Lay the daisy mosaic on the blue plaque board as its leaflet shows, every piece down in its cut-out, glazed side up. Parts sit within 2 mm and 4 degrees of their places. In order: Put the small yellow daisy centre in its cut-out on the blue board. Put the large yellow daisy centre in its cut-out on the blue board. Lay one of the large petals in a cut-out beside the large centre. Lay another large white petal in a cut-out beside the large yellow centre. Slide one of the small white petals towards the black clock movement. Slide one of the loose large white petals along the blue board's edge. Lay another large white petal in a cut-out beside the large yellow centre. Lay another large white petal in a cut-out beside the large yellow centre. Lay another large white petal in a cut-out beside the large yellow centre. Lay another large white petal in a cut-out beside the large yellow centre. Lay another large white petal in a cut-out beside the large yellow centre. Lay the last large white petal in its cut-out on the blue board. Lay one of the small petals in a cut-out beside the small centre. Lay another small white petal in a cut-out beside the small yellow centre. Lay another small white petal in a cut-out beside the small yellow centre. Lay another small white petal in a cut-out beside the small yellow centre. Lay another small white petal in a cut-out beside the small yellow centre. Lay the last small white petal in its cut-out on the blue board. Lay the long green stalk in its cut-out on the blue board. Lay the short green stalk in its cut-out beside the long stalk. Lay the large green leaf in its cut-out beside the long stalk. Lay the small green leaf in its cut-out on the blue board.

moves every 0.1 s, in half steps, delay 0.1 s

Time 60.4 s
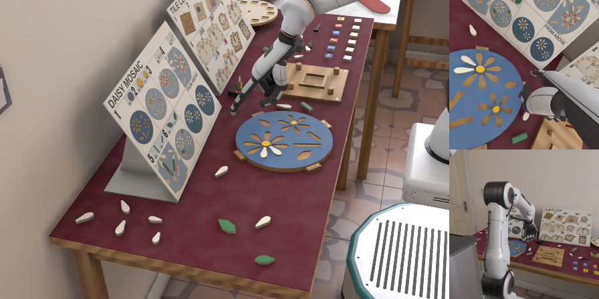C538 R537732607534594494407535515000t547611634i536705637m508557591r486553585l469552581e642627588

R509502537i503502497
R507500536i505502497
R508500532i506502497
R507498526i504500499
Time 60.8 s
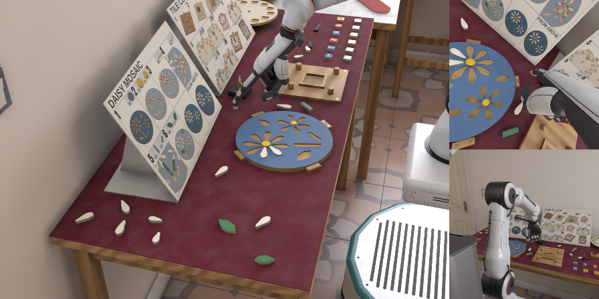C538 R539733614535594494408535515000t547611634i539706635m508557591r486553585l469552581e641627589

R504490515i501497503
R501480506i496495506
R502464501i496497504
R501454498i497500501
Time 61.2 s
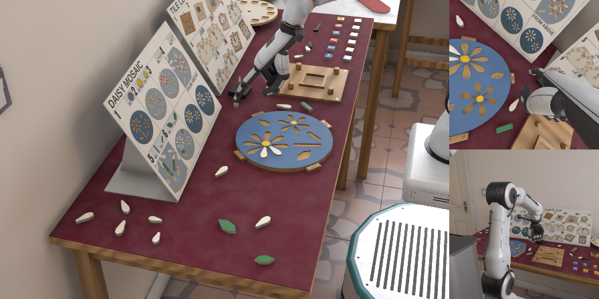C538 R539731618535593494408536515000t547611634i541703637m508557591r486553585l469552581e641627590

R500460500
R502476501
R502488501
hold
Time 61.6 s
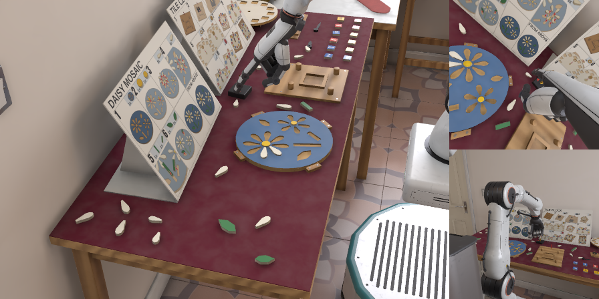C538 R539723618535593494408536515000t547611634i538704638m508557591r486553585l469552581e643627589

hold
hold
R507492497
R516486494499502497500
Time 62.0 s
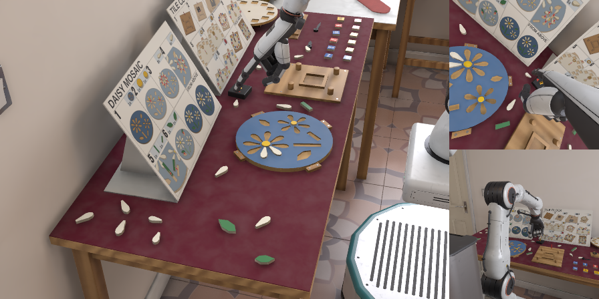C538 R539723618536593494408536515000t547611634i538704638m508557591r486553585l469552581e643627589

R537488488499504494500
R558494481497506493500
R576498476498508492500
R587498472498510489500
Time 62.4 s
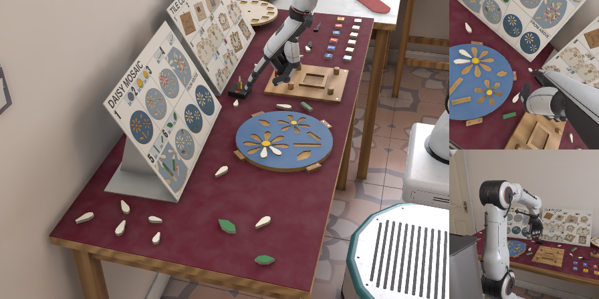C538 R549721615539592492410539518000t547611634i538704638m508557591r486553585l469552581e649626587

R584500472498510489500
R576502476498510489500
R564504480497506491500
R549506485497504491500
